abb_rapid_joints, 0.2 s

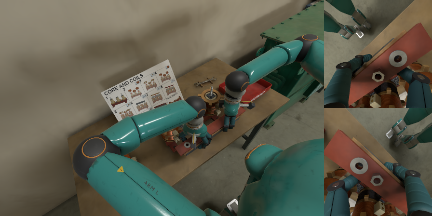R joints 92 54 -70 124 91 -90 -48, 364 -100 152, -5 -1 -100, -73 68 3, 51, tips 0 -35 145, 12 22 147, -12 43 147. L joints 111 54 -91 122 98 -74 -47, 364 85 152, -6 1 -100, 71 70 -3, 52, tips 0 37 145, 12 -21 147, -12 -43 147. Torso joints 450. Base. Camera 153 271 755, 60 -22 -77, -52 -84 -16
T_ROB_R: MoveAbsJ [92.3,54.3,-69.9,123.5,90.6,-89.8,-48.2], vmax, fine, tool0;
T_ROB_R: g_MoveTo 50.6;
T_ROB_R: Set_thumb [0.0,-35.3,145.0];
T_ROB_R: Set_index [11.5,21.9,146.9];
T_ROB_R: Set_middle [-11.5,42.9,146.9];
T_ROB_L: MoveAbsJ [110.7,53.8,-90.9,121.8,98.1,-73.9,-46.6], vmax, fine, tool0;
T_ROB_L: g_MoveTo 52.5;
T_ROB_L: Set_thumb [0.0,37.3,144.9];
T_ROB_L: Set_index [11.5,-21.1,147.0];
T_ROB_L: Set_middle [-11.5,-43.5,146.9];
Set_torso [450.5];
Set_base [0.0,0.0,0.0];

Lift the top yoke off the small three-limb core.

T_ROB_R: MoveAbsJ [88.2,52.9,-72.6,122.8,84.9,-87.2,-43.3], vmax, fine, tool0;
T_ROB_R: g_MoveTo 35.2;
T_ROB_R: Set_thumb [0.0,-0.1,131.8];
T_ROB_R: Set_index [11.5,-5.4,134.4];
T_ROB_R: Set_middle [-11.5,12.3,140.4];
T_ROB_L: MoveAbsJ [107.0,52.1,-94.0,121.1,92.9,-70.3,-39.7], vmax, fine, tool0;
T_ROB_L: g_MoveTo 37.3;
T_ROB_L: Set_thumb [0.0,1.9,132.9];
T_ROB_L: Set_index [11.5,7.3,134.5];
T_ROB_L: Set_middle [-11.5,-12.4,140.4];
Set_torso [452.0];
Set_base [0.0,0.1,0.0];
